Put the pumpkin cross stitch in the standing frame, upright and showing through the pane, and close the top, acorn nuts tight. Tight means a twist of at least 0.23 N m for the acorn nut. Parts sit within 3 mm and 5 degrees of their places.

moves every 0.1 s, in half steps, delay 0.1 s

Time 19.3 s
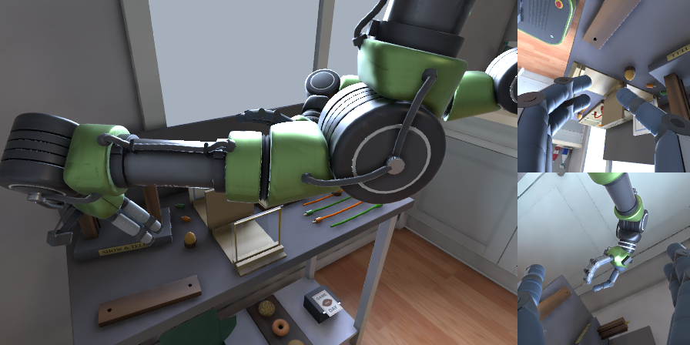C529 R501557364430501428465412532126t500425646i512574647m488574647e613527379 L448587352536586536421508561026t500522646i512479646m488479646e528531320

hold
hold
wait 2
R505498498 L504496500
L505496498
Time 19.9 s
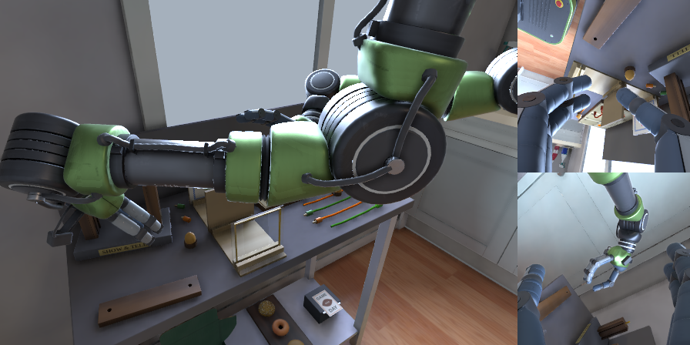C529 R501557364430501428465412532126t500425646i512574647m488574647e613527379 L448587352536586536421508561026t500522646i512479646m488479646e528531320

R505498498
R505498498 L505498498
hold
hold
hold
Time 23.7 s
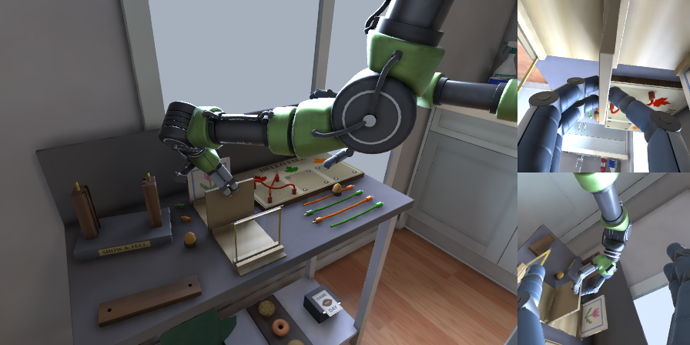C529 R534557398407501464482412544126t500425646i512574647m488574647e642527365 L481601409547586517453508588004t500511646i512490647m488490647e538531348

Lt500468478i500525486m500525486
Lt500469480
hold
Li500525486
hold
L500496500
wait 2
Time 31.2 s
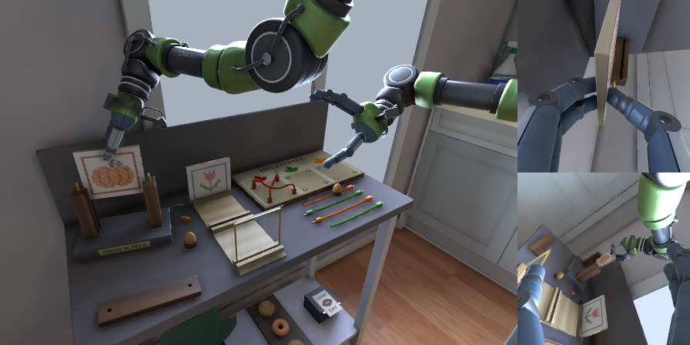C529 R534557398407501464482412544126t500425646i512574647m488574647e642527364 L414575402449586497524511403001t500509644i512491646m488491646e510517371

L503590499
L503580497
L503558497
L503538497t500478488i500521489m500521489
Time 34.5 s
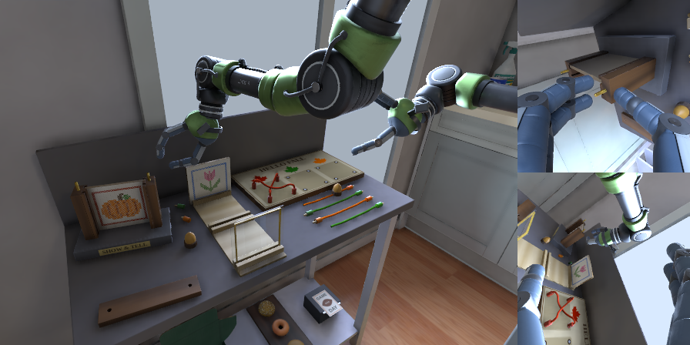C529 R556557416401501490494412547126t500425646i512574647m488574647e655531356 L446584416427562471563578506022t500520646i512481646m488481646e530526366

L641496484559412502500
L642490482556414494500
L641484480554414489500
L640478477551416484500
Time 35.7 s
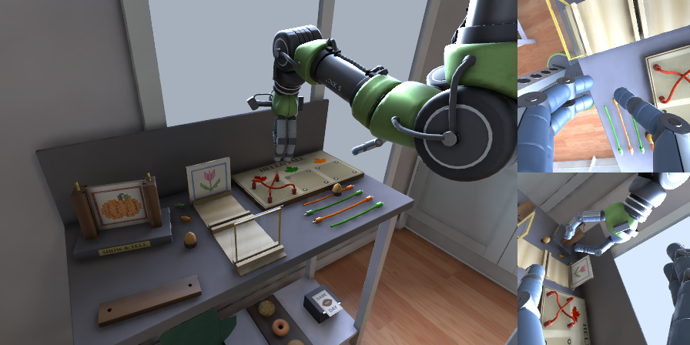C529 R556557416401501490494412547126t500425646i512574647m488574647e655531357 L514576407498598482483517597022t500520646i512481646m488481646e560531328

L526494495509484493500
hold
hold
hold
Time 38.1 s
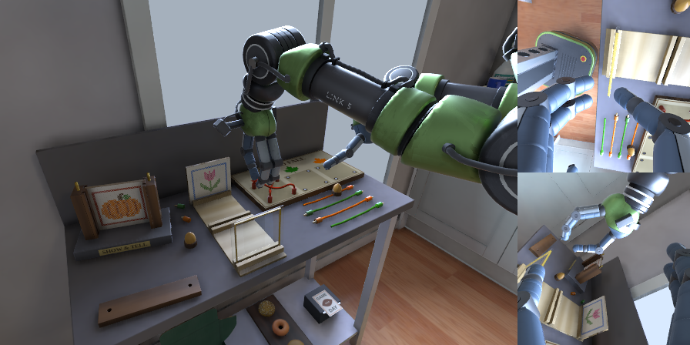C529 R533557398407501464482412544126t500425646i512574647m488574647e645531367 L499575378507599490449512585022t500520646i512481646m488481646e566530309

hold
hold
hold
L500512500498500499500
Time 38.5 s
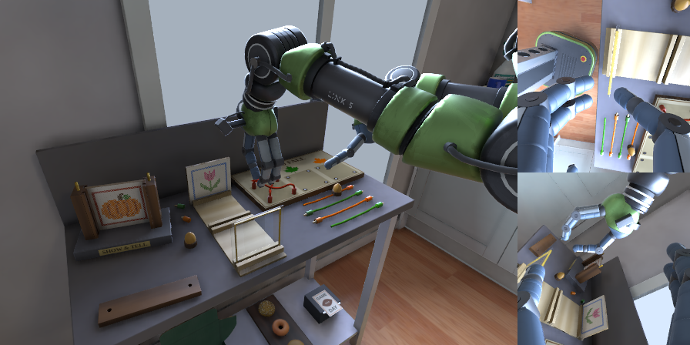C529 R534557398407501464482412544126t500425646i512574647m488574647e645531367 L500575379507599489450512586022t500520646i512481646m488481646e566530309

L499528504496500499500
L497554503
L498570499
L500570496
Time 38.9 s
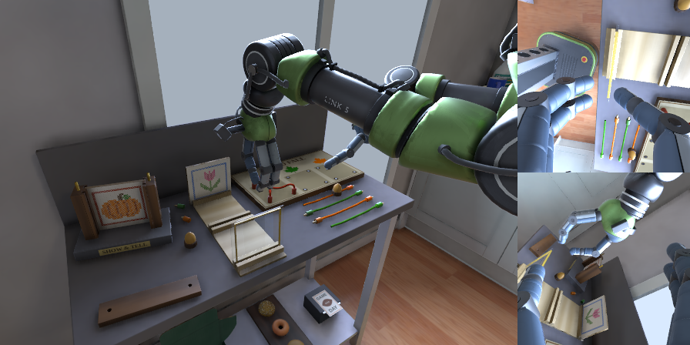C529 R534557398407501464482412544126t500425646i512574647m488574647e645531367 L499579379507599488450514585022t500520646i512481646m488481646e565530310

L501556492504500501500
L502534494
hold
hold
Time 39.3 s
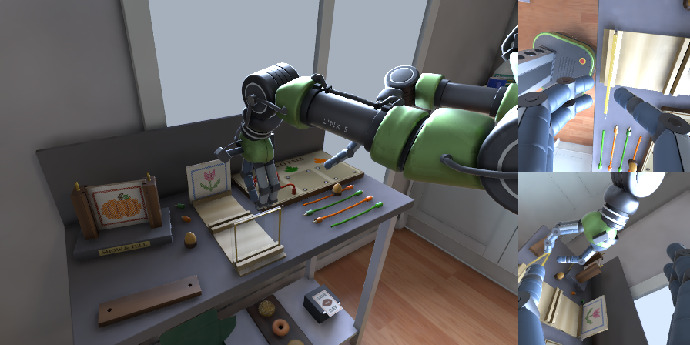C529 R534557398407501464482412544126t500425646i512574647m488574647e645531367 L499589379507599489450513585022t500520646i512481646m488481646e566529309

hold
hold
hold
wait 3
L499514502
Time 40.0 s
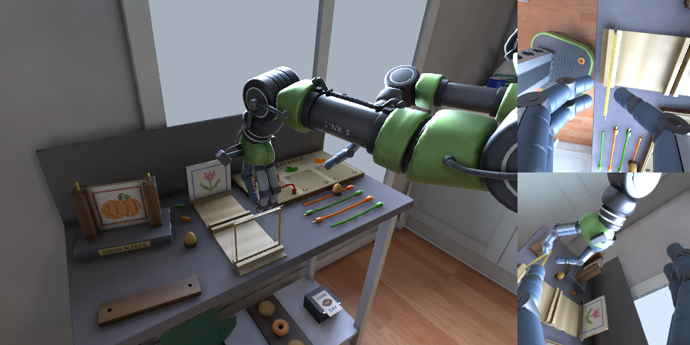C529 R534557398407501464482412544126t500425646i512574647m488574647e645531367 L499590379507599489450513585022t500520646i512481646m488481646e566529309

L497532503501500503500t500495500i500504500m500504500
L497546503
L500546500t500494500i500504500m500504500
L501532498t500494500i500504500m500505500
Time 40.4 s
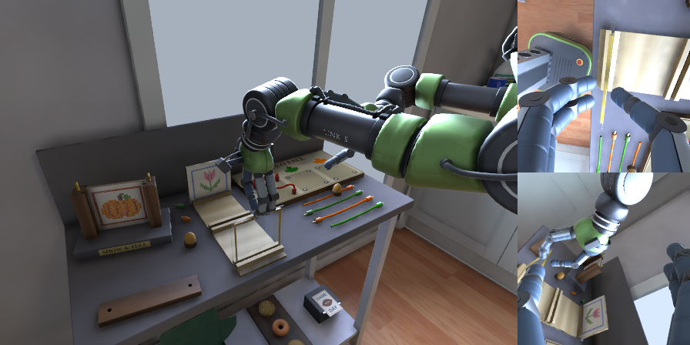C529 R534557398407501464482412544126t500425646i512574647m488574647e645531367 L499595379506599489450512585014t500516646i512484646m488484646e566530310

Lt500494500i500504500
L501504498t500494500i500504500m500505500
Lt500494500i500505500m500505500
Li500505500m500505500
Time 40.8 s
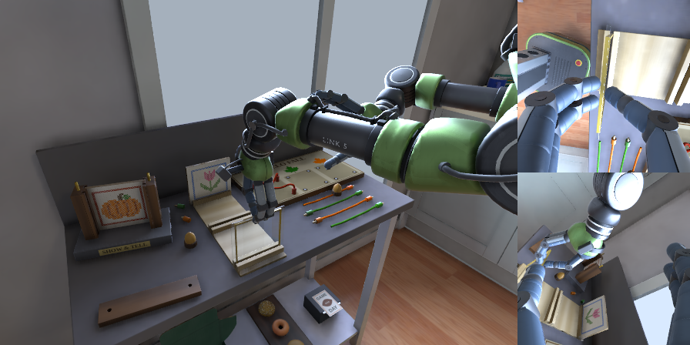C529 R534557398407501464482412544126t500425646i512574647m488574647e645531367 L499598379506599490450512586003t500509646i512488646m488489647e565530310

Lt500498499i500501500m500501500
L503500499t500486493i500509496m500510496
Lt500475484i500519490m500519490
Lt500468476i500526485m500527484
Lt500469478m500526485
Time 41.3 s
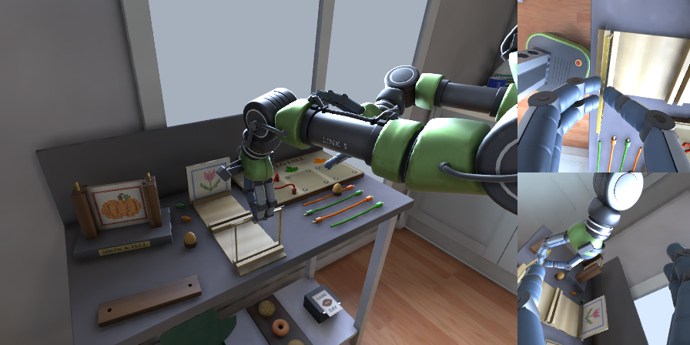C529 R534557398407501464482412544126t500425646i512574647m488574647e645531367 L499598379506599490450512586000t500505645i512490646m488490646e565530310

hold
Lm500526485
L501490498
L501476498
L498458499500500500500
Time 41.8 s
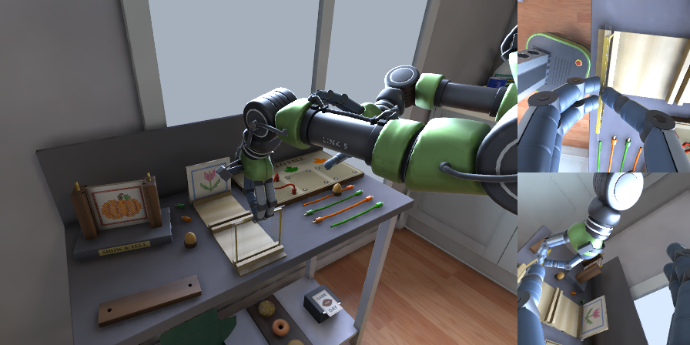C529 R534557398407501464482412544126t500425646i512574647m488574647e645531367 L499598379506599489450512586000t500505644i512490646m488491646e565530310

L492440503498502499500
L473426509494504498500
L440414515494506498500
L408410522494508498500
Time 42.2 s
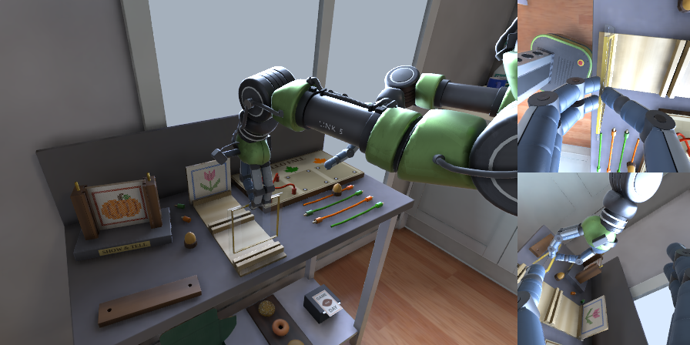C529 R534557398407501464482412544126t500425646i512574647m488574647e645531367 L496588380506599488451514586000t500505644i512490646m488491646e564530311

L382412527496508499500
L366418530498510499500t500471480m500527485
L360422529500510500500
L358424529500510500500
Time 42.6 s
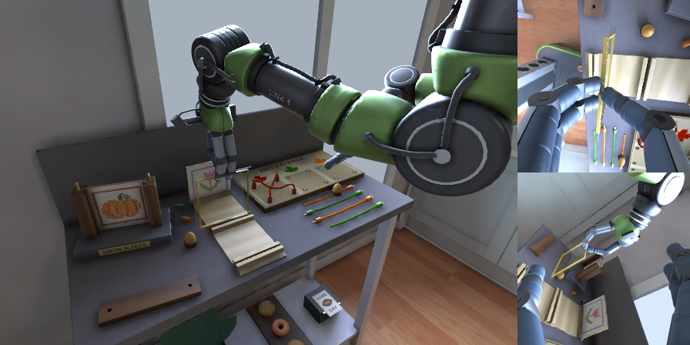C529 R534557398407501464482412544126t500425646i512574647m488574647e645531367 L477574385507599486455516588000t500505644i512490646m488491646e551532324

L357426526501510503500
L356426528501510503500
L356428528501510503500
L356430528502510501500
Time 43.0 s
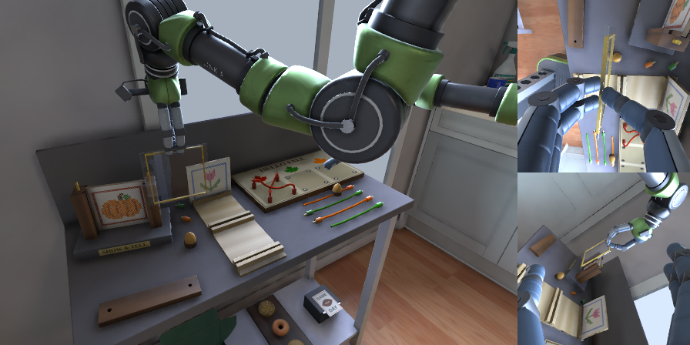C529 R534557398407501464482412544126t500425646i512574647m488574647e645531367 L452562389506599486461515591000t500505644i512490646m488491646e530529337

L356432528504510501500
L363442526504510501500
L375456524504510501500
L401480517504510501500
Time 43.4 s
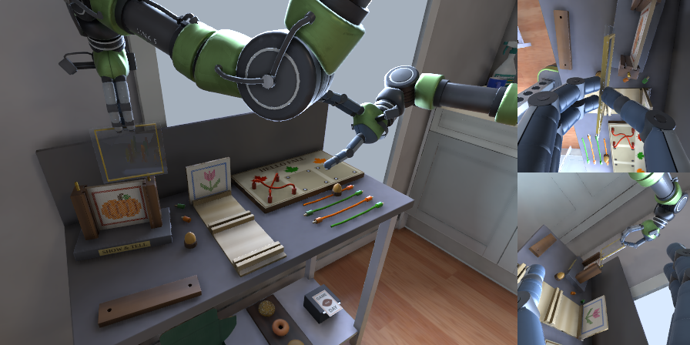C529 R534557398407501464482412544126t500425646i512574647m488574647e645531366 L425552395505599487467514593000t500505644i512490646m488491646e503516348

L435504511
L466516506501506503500
hold
hold
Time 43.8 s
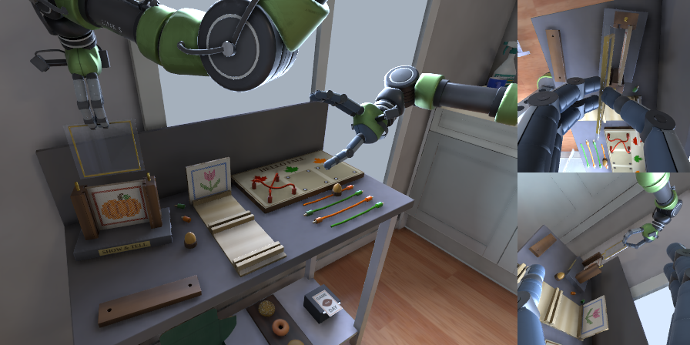C529 R534557398407501464482412544126t500425646i512574647m488574647e645531366 L416553396504599488470513595000t500505644i512490646m488491646e496511350

hold
Lt500471481i500526485
hold
L503500499
L504510501500500504500
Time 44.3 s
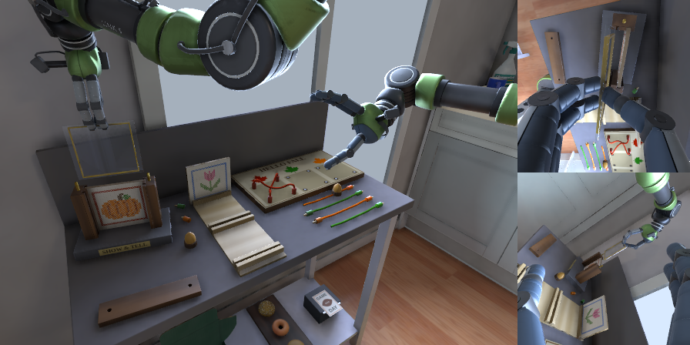C529 R534557398407501464482412544126t500425646i512574647m488574647e645531366 L416553396503599488470513595000t500505644i512491646m488491646e496511350

L505522504499502508500
L507532505498502510500
L506536502
L504532500
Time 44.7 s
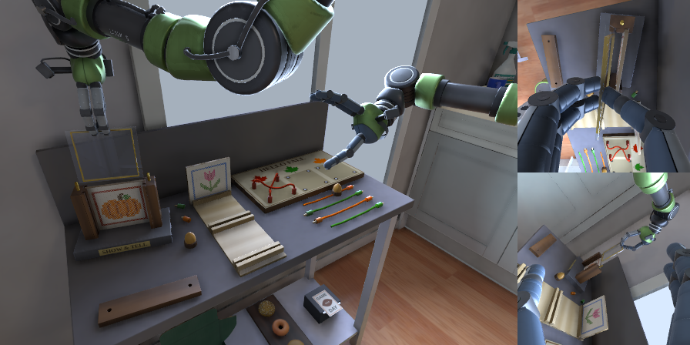C529 R534557398407501464482412544126t500425646i512574647m488574647e645531366 L416557397500599487471512595000t500505644i512491646m488491646e498512350

L504524500
L506516500
L508514501
L501514498502500494500
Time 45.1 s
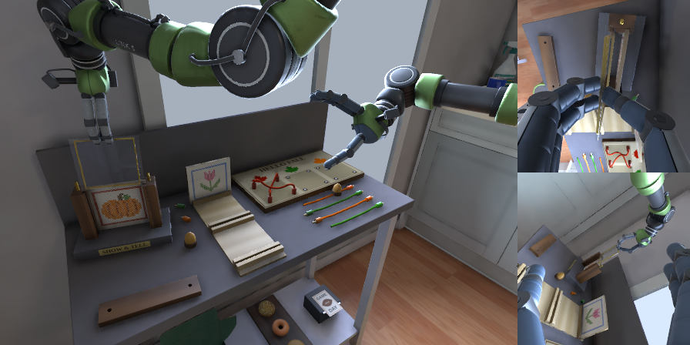C529 R534557398407501464482412544126t500425646i512574647m488574647e645531366 L416562397499599487471512595000t500505644i512491646m488491646e500513350

L491512495504500491500
L488506493504500491500
hold
hold
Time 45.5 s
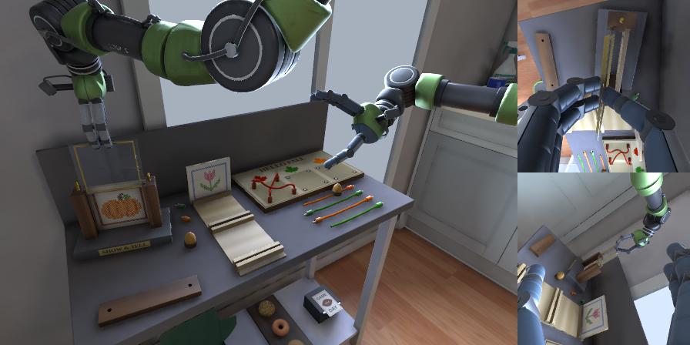C529 R534557398407501464482412544126t500425646i512574647m488574647e645531366 L415564397503599488471512595000t500505644i512491646m488491646e497511350

Lt500472482i500527485m500527484
L503496499500500500500
hold
hold
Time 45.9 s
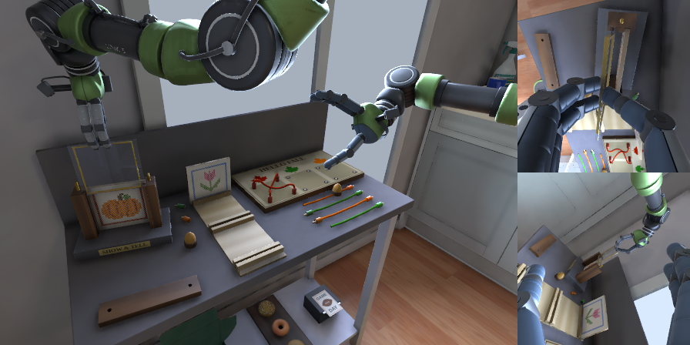C529 R534557398407501464482412544126t500425646i512574647m488574647e645531366 L415564397504599488471512595000t500505644i512491646m488491646e496511350

hold
L503512499
L503528499
L505554498
L505572498
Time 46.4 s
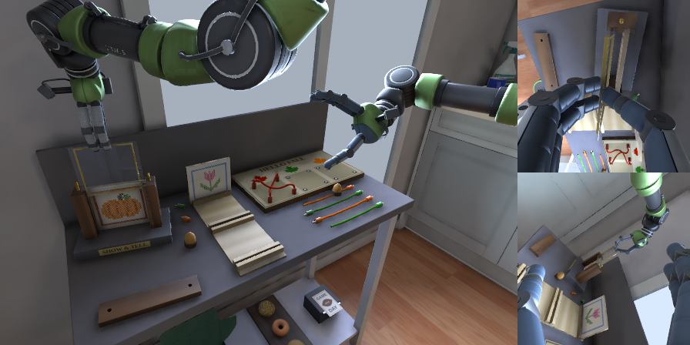C529 R534557398407501464482412544126t500425646i512574647m488574647e645531366 L415566397504599488471512595000t500505644i512491646m488491646e496511350

L505586498
L503590499
L503584499
L503572497
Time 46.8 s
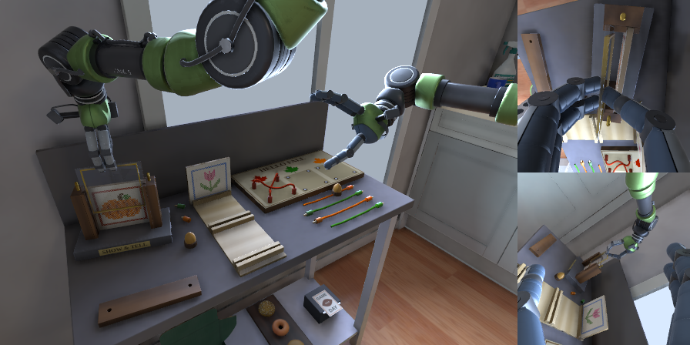C529 R534557398407501464482412544126t500425646i512574647m488574647e645531366 L415580397504599488471512595000t500505644i512491646m488491646e496510350

L503554497
L503534499t500478487i500521489m500521488
L503518499t500492496i500507497m500508497
L503506497t500501500i500499500m500499500
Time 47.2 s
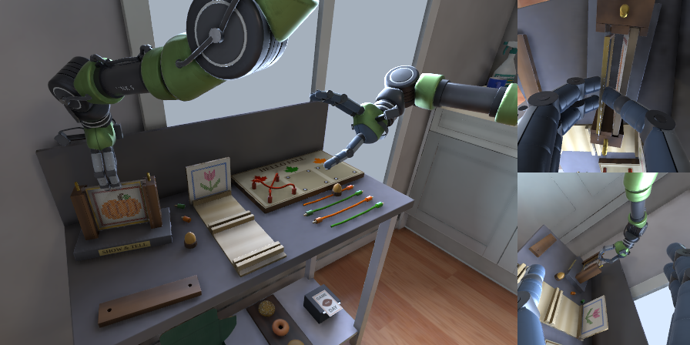C529 R534557398407501464482412544126t500425646i512574647m488574647e645531366 L415591397504599488471512595000t500505644i512491646m488491646e493508351

Lt500502500i500498500m500498500
Lt500502500i500498500m500497500
hold
Li500499500m500499500
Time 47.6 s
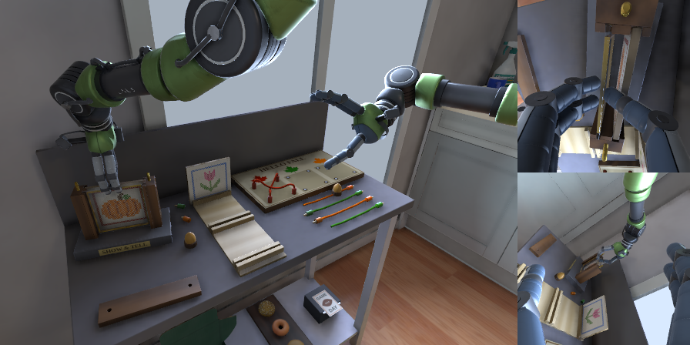C529 R534557398407501464482412544126t500425646i512574647m488574647e645531366 L415592397504599488471512595003t500508645i512488646m488488646e493507351

Li500501500m500501500
hold
Lt500501500
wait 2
Lt500501500
hold
L504496500
L504494500
Lt500502500
hold
Lt500501500
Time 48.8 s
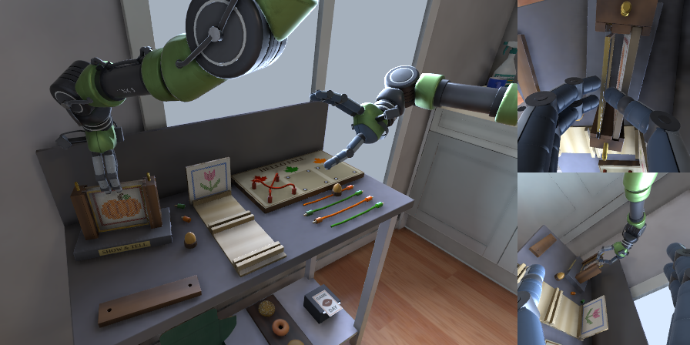C529 R534557398407501464482412544126t500425646i512574647m488574647e645531366 L415592397504599488471512595003t500509644i512489646m488488646e493508351

hold
hold
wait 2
L503484497
L503468497
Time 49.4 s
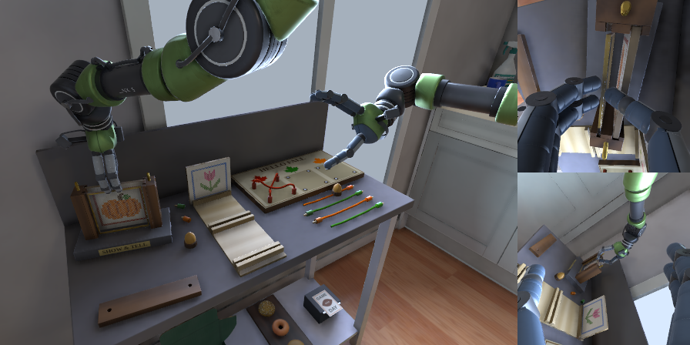C529 R534557398407501464482412544126t500425646i512574647m488574647e645531366 L415592397504599488471512595004t500510644i512489646m488488646e493508351

L509452488502500501500t500502501
L518446475504498500500t500506501i500496500m500496500
L536460445508496501500t500515501i500487500m500488500
L553486418510496502500t500522500i500479500m500480500
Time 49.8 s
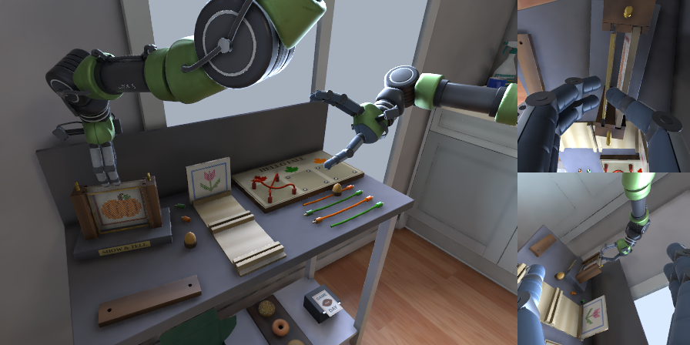C529 R534557398407501464482412544126t500425646i512574647m488574647e645531366 L416586395503599489471511595007t500512645i512488646m488488646e496511349

L568520391508494501500t500523500i500477500m500477500
L576546382506494500500
L579568378504494500500m500491500
L579580380504494501500
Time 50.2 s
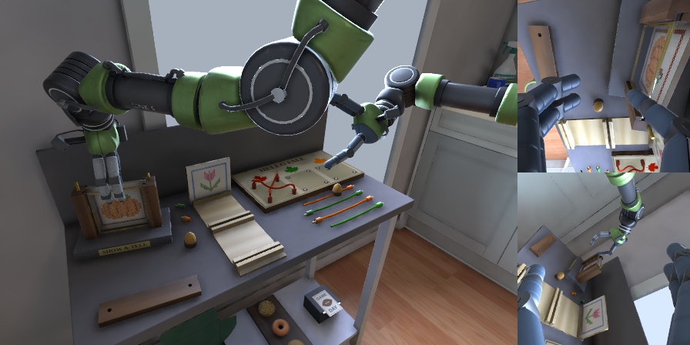C529 R534557398407501464482412544126t500425646i512574647m488574647e645531366 L425587380503600495468506595054t500537645i512465647m488465647e511522338

L577588384502494501500
L575592390502494501500
L568594402501494503500
L557592419501494503500
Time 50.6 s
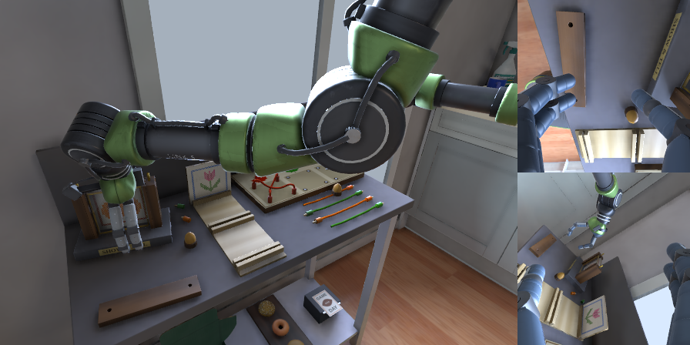C529 R534557398407501464482412544126t500425646i512574647m488574647e645531367 L438601361503600497465504594060t500539645i512462646m488462647e526529329

L541578443
L526560467499496502500
L513536484
hold
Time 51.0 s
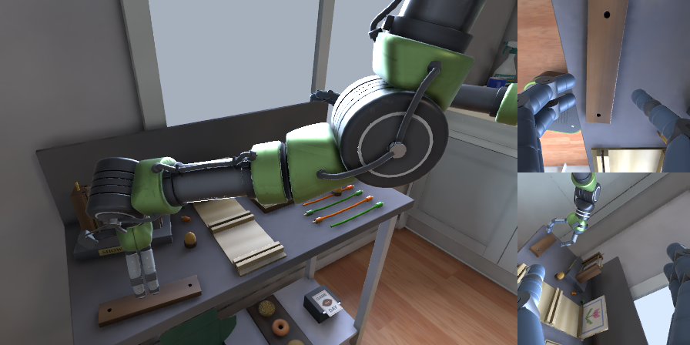C529 R534557398407501464482412544126t500425646i512574647m488574647e645531367 L446615350502600497462503593060t500539645i512462646m488462647e533530327

L503504497500500500500
hold
hold
hold
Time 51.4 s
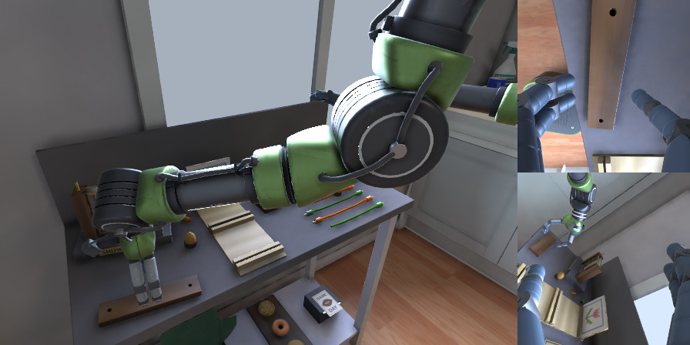C529 R534557398407501464482412544126t500425646i512574647m488574647e645531367 L446617350502600497462503592060t500539645i512462646m488462647e533530326

L498508499
L496520500501500503500
L496534500
L500544500t500496500i500504500m500504500
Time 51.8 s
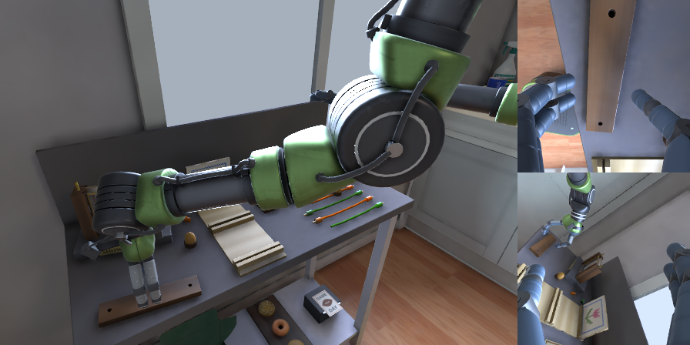C529 R534557398407501464482412544126t500425646i512574647m488574647e645531367 L446620350501600497462503592060t500539645i512462646m488462647e531530327

L503544499t500495500i500505500m500505500
L503536499t500495500m500505500
L503522499t500495500i500505500m500505500
L503510499t500495500i500505500m500505500
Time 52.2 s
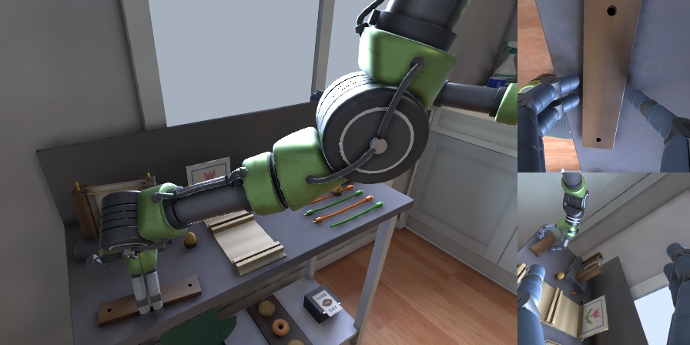C529 R534557398407501464482412544126t500425646i512574647m488574647e645531367 L446626350501600497462503592051t500534645i512466646m488467647e528529327

Lt500495500i500505500m500505500
Lt500495500i500505500m500505500
Lt500500501i500501500m500501500
Lt500487496i500509498m500510497
Lt500474490i500520494m500520494
Lt500464483i500528490m500528490
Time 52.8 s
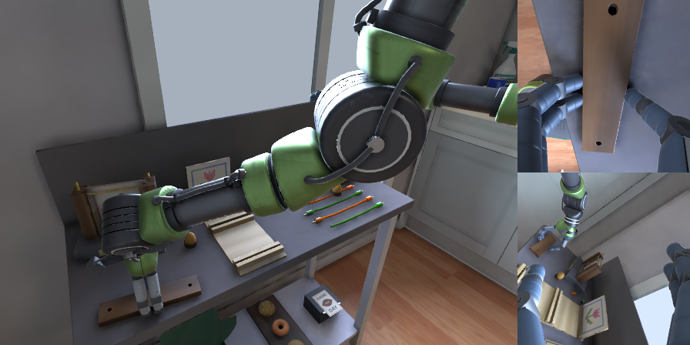C529 R534557398407501464482412544126t500425646i512574647m488574647e645531367 L446627350501600498462502592041t500529645i512471646m488471646e527529327

Lt500467485m500528490
Lt500467485i500529490m500530489
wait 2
L501482498
L499466502
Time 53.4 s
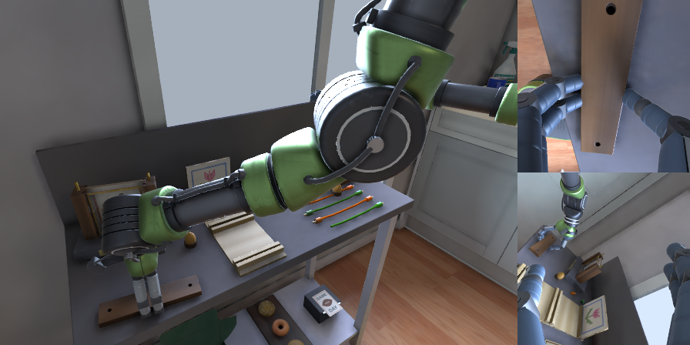C529 R534557398407501464482412544126t500425646i512574647m488574647e645531367 L446627350501600498462503592039t500527644i512471646m488471646e527529327

L492438516501502498500
L481416533501504498500
L465398557501506498500
L452390580
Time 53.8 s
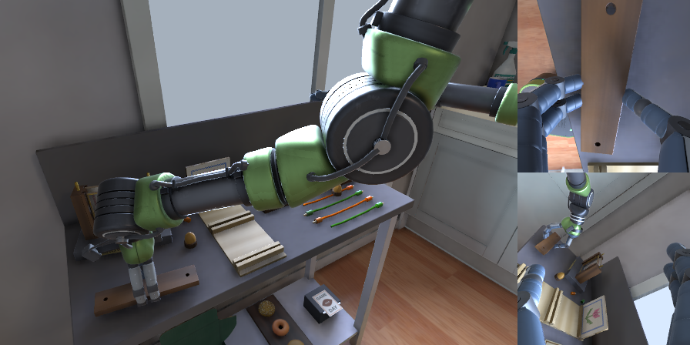C529 R534557398407501464482412544126t500425646i512574647m488574647e645531367 L444619352501600498463503593039t500527644i512471646m488471646e529530327

L442388595498506499500
L437388602498506499500
L435392606
L436394608500506500500
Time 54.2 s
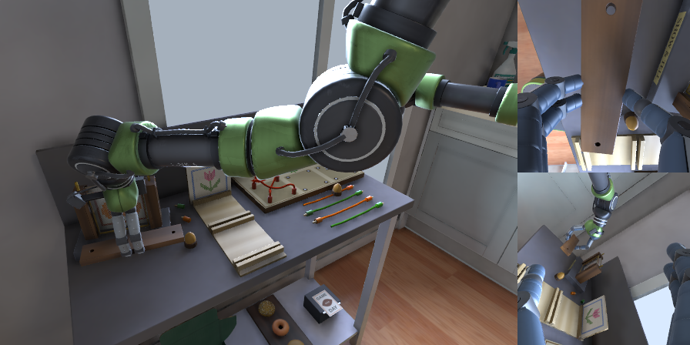C529 R534557398407501464482412544126t500425646i512574647m488574647e645531367 L433599368502600497466504594039t500527644i512471646m488471646e519526333

L436398610
L437404613500506500500
L440420605
L449440594499504502500
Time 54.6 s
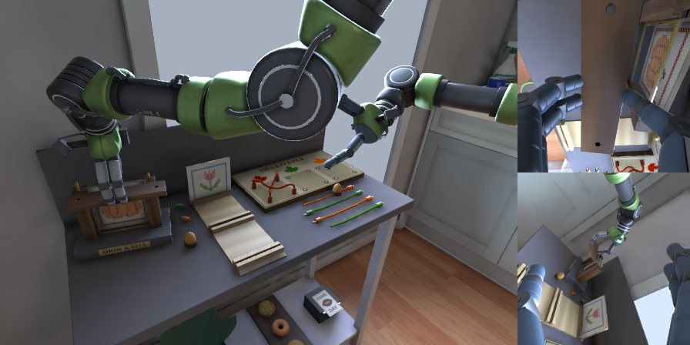C529 R534557398407501464482412544126t500425646i512574647m488574647e645531367 L423585385502600496468504595039t500527644i512471646m488471646e509521340

L462472569499504502500
L476498544
L489510522
hold
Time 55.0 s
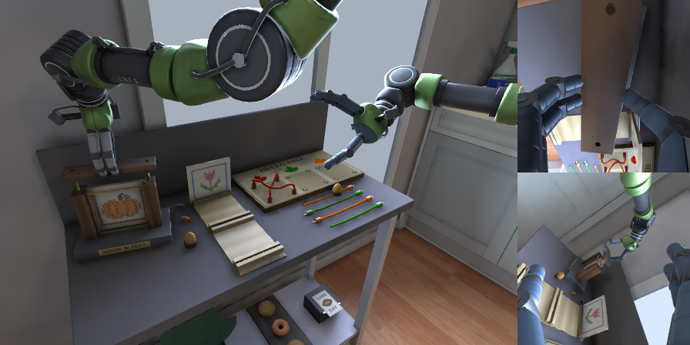C529 R534557398407501464482412544126t500425646i512574647m488574647e645531366 L415579398501600495471505595039t500527644i512471646m488471646e499513348

hold
hold
hold
hold
